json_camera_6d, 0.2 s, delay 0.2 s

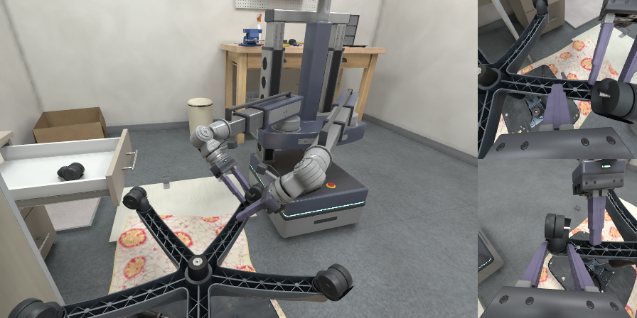R 22 117 782, 61 79 -4, -54 37 -76, 40. L 6 167 704, -69 54 47, 24 -44 87, 0. Camera 956, 2 -89 -45
{"right": {"position": [0.022, 0.117, 0.782], "rotation": [0.583, -0.484, -0.653, -0.536, 0.374, -0.756], "gripper": 0.040}, "left": {"position": [0.006, 0.167, 0.704], "rotation": [-0.677, -0.715, -0.172, 0.243, -0.438, 0.865], "gripper": 0.000}}

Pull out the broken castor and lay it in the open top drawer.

{"right": {"position": [0.026, 0.118, 0.780], "rotation": [0.582, -0.483, -0.654, -0.538, 0.374, -0.755], "gripper": 0.000}, "left": {"position": [0.006, 0.167, 0.704], "rotation": [-0.679, -0.714, -0.171, 0.243, -0.438, 0.865], "gripper": 0.000}}
